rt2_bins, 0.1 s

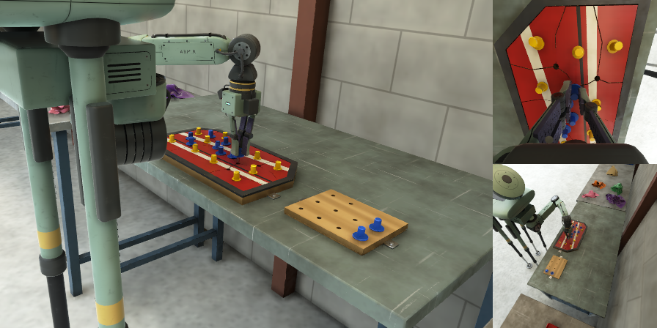R 565 78 66, 0 0 -100, -100 2 0, 11. Base. Camera -132 -711 446, 63 68 -37, 75 -66 6

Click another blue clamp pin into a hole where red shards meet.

0 128 128 126 128 128 129 255 128 128 128
